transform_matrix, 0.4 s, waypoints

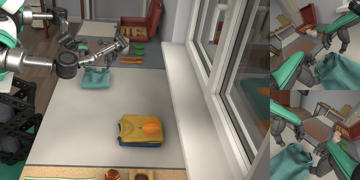R 582 21 79, -22 1 -98, 4 100 0, 45, tips 15 17 124, 21 77 125, 4 77 126, -12 77 122, -28 80 109. L 470 47 78, 20 -14 -97, -58 -81 0, 45, tips 15 -17 124, 21 -77 125, 4 -77 125, -13 -77 122, -27 -79 110. Base. Camera 364 -1305 870, 23 78 -58, 97 -24 6
right matrix: -0.975 0.040 -0.218 0.582 0.039 0.999 0.009 0.021 0.218 0.000 -0.976 0.079; gripper: 0.045; thumb: 0.015 0.017 0.124; index: 0.021 0.077 0.125; middle: 0.004 0.077 0.126; ring: -0.012 0.077 0.122; little: -0.028 0.080 0.109
left matrix: 0.790 -0.579 0.202 0.470 -0.561 -0.815 -0.144 0.047 0.248 0.001 -0.969 0.078; gripper: 0.045; thumb: 0.015 -0.017 0.124; index: 0.021 -0.077 0.125; middle: 0.004 -0.077 0.125; ring: -0.013 -0.077 0.122; little: -0.027 -0.079 0.110
base: 0.000 0.000 0.000

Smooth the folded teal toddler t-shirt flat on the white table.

right matrix: -0.975 0.041 -0.217 0.581 0.040 0.999 0.010 0.023 0.218 0.001 -0.976 0.074; index: 0.021 0.076 0.125; ring: -0.012 0.078 0.122; little: -0.028 0.079 0.109
left matrix: 0.809 -0.551 0.206 0.472 -0.533 -0.835 -0.137 0.045 0.248 0.001 -0.969 0.073; index: 0.021 -0.076 0.125; little: -0.027 -0.080 0.110
base: 0.000 0.000 0.001
